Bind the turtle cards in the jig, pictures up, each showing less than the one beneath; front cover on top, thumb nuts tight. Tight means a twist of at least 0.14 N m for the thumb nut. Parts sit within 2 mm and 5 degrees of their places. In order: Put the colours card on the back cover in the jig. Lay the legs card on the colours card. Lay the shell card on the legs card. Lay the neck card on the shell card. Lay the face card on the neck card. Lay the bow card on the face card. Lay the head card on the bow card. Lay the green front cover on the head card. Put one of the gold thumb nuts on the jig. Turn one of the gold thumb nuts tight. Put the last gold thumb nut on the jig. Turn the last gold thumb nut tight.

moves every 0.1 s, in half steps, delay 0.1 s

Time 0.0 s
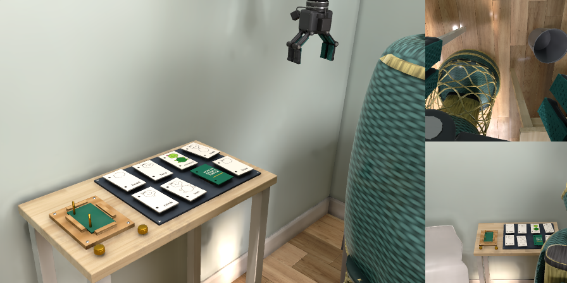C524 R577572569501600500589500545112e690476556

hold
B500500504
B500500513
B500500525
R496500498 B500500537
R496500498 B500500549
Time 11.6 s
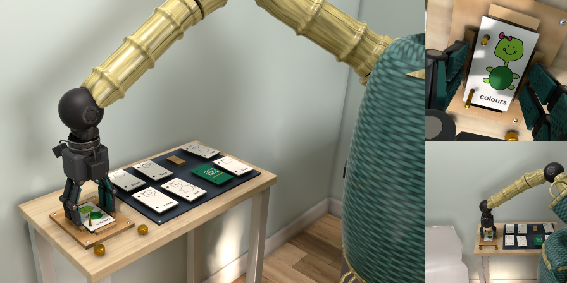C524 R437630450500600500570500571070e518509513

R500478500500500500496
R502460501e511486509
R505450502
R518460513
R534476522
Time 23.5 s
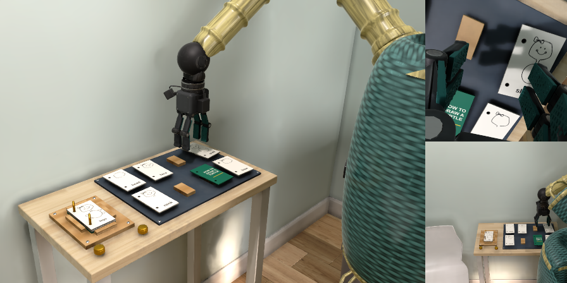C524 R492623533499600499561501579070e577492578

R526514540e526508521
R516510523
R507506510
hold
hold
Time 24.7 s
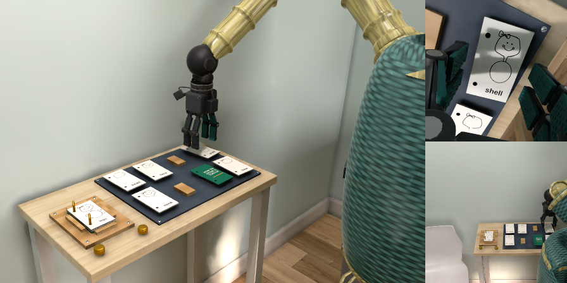C524 R495625539500600500561500579070e581493581

hold
R501508498
R501516498
R500522500
R499524502
R500522500
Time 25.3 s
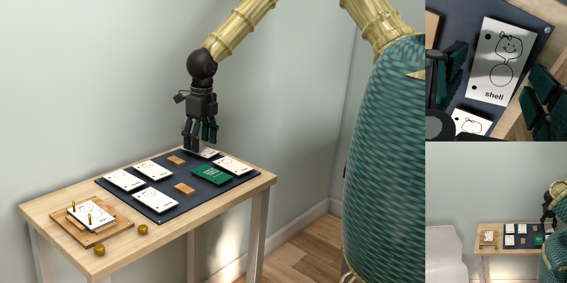C524 R496629539500600500561500579070e578494581

R501516498
R501508498
R500502500
hold
R500500500500500500480
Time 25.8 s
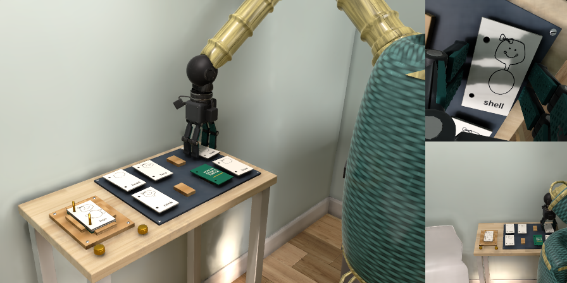C524 R496632539500600500561500579070e577495581

Re502504505
hold
hold
hold
hold
R500490500
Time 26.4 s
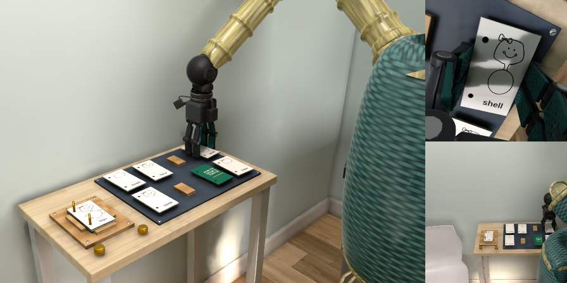C524 R496632539500600500561500579059e577495581

R500476500
R498458495
R493450486e518484495
R481458469e497488488
R469476453e470490473
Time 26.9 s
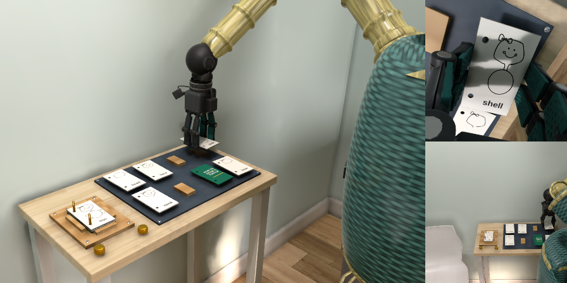C524 R494622536500600500561500579059e580492580

R455492431500502500500e443492456
R445498418500504500500e427494447
R442500410500504500500e424496441
R440502409499504502500e427500438
R442502410499504502500e432502438
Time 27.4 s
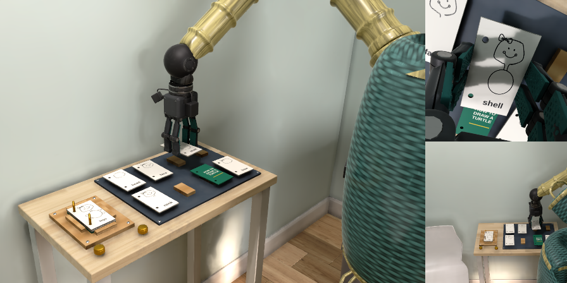C524 R480621514500600501563499577059e561490565

R441498407499506502500e432506436
R439500406499506502500e435508435
R440502409499506502500e436510433
R440502409497506501500e439512432
R440500409497504501500e443516432
